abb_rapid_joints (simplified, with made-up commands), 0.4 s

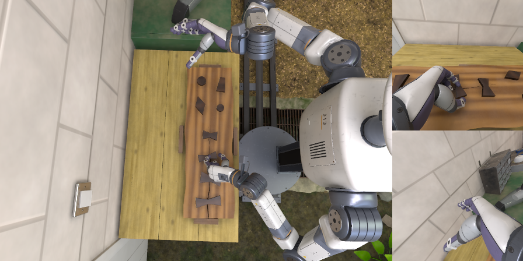R joints 56 46 -28 138 21 -110 126, 534 -251 1280, 82 36 -45, 40 -92 1, 96, tips 15 -12 123, 21 106 124, 4 106 125, -13 107 122, -28 104 102. L joints 3 31 -40 132 6 -66 81, 412 39 920, 11 -62 -78, -97 -22 4, 18, tips 15 -22 124, 18 -67 124, 7 -44 74, -10 -40 66, -21 -39 60. Torso joints 763. Base. Camera 490 116 1974, 0 -17 -98, -100 -2 1
T_ROB_R: MoveAbsJ [56.1,46.4,-28.5,137.9,21.3,-110.4,126.3], v10, fine, tool0;
T_ROB_R: g_MoveTo 96.0;
T_ROB_R: Set_thumb [15.0,-12.0,123.1];
T_ROB_R: Set_index [21.1,105.7,124.2];
T_ROB_R: Set_middle [4.0,106.3,125.3];
T_ROB_R: Set_ring [-12.5,106.7,121.6];
T_ROB_R: Set_little [-28.1,104.4,102.2];
T_ROB_L: MoveAbsJ [2.9,30.7,-39.9,132.2,5.8,-66.1,81.4], v10, fine, tool0;
T_ROB_L: g_MoveTo 18.1;
T_ROB_L: Set_thumb [15.2,-22.2,124.1];
T_ROB_L: Set_index [17.9,-67.2,124.2];
T_ROB_L: Set_middle [6.6,-43.6,73.8];
T_ROB_L: Set_ring [-9.9,-40.4,66.4];
T_ROB_L: Set_little [-20.9,-38.8,59.6];
Set_torso [763.1];
Set_base [0.0,0.0,0.0];

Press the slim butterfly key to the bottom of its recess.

T_ROB_R: MoveAbsJ [56.6,46.0,-28.7,137.5,21.2,-110.6,126.1], v10, fine, tool0;
T_ROB_L: MoveAbsJ [4.1,31.5,-38.3,135.0,8.9,-69.5,81.0], v40, fine, tool0;
T_ROB_L: g_MoveTo 59.5;
T_ROB_L: Set_thumb [15.2,1.0,124.1];
T_ROB_L: Set_index [7.5,-110.3,120.5];
T_ROB_L: Set_middle [6.6,-43.6,73.9];
T_ROB_L: Set_ring [-10.7,-40.4,66.1];
T_ROB_L: Set_little [-21.3,-38.9,59.0];
Set_torso [761.8];
Set_base [0.0,-0.1,0.0];
